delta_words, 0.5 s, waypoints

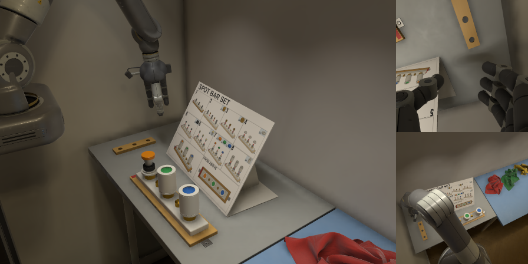R -156 492 1224, 9 100 1, -16 1 99, 65, tips 0 -45 176, 30 43 178, 0 43 178, -30 43 178. Camera 664, -1 45 90, 100 2 0

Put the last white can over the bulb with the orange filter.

R right 72 down 27 away 108 tipaway 1 ccw 34 tipright 1 open 1t500500500i500500500m500501499r500500500
